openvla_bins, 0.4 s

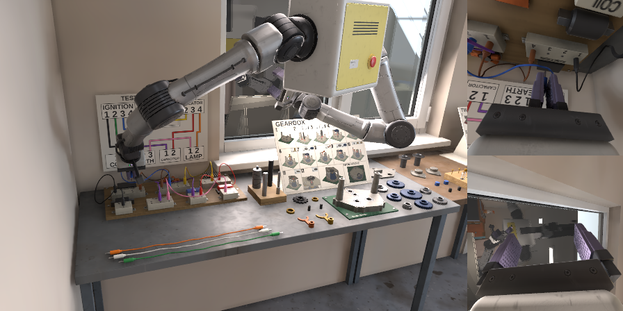R 159 -289 1435, -73 -63 26, 12 -49 -86, 94. L -372 66 1349, -18 63 75, -94 10 -32, 9. Base. Camera 1411, 3 -94 -35

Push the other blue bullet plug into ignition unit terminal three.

128 128 128 128 128 128 255 128 146 132 134 127 131 1 128 128 128
